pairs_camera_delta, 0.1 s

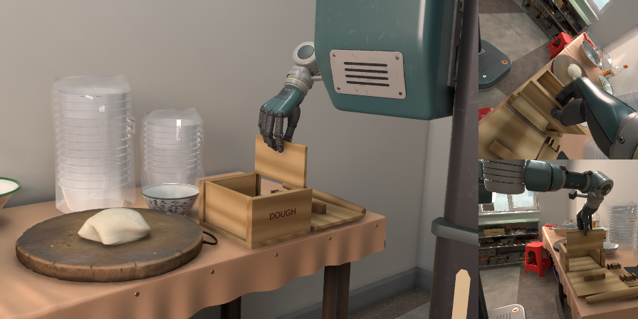R 99 -33 1384, -7 97 24, -67 13 -73, 4, tips 16 36 124, 21 57 125, 4 54 125, -12 51 122, -28 53 110. Base. Camera 446, 2 -98 -21

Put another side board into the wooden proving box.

position x=+0 y=+5 z=+0 grip=-4 thumb thumb_x=-1 thumb_y=+8 thumb_z=-2 index index_x=+0 index_y=-5 index_z=-2 middle middle_x=+0 middle_y=-1 middle_z=-1 ring ring_x=+0 ring_y=-2 ring_z=-1 | base forward=+0 left=+0 turn_left=+0.0
